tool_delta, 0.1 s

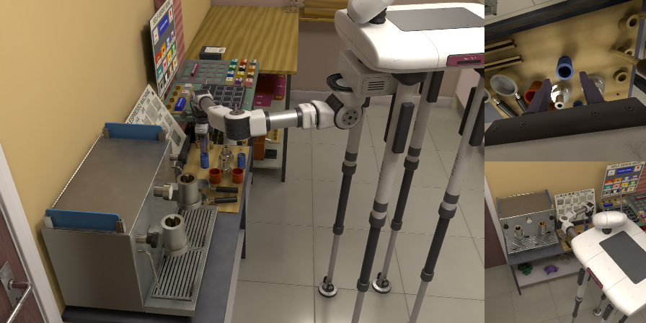R -164 1097 1683, 0 100 0, 11 0 99, 50. Base. Camera 1211, 0 57 82, 100 0 0

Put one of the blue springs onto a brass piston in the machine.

R501500512500500500500 B500500500
